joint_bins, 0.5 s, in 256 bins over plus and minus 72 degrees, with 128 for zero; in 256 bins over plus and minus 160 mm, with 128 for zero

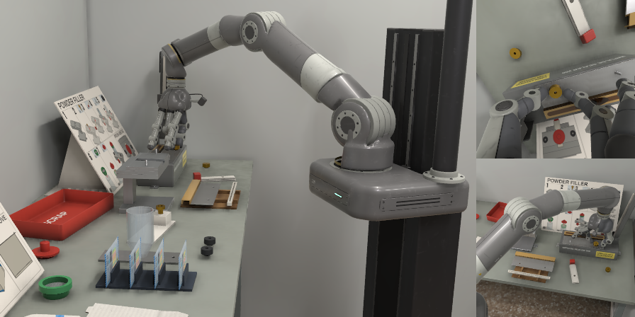R joints 64 53 -3 55 -20 87 -143, 362 -645 100, 3 4 -100, 65 76 5, 29, tips 0 -28 175, 30 113 165, 0 25 177, -30 109 170. Torso joints 691. Base. Camera 819 1273 493, -32 -92 -22, -94 33 2

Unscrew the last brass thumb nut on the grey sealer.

117 125 106 136 149 120 218 52 128 128 128 128 133 124 128 128 128 128 135 123 128 128 128 128
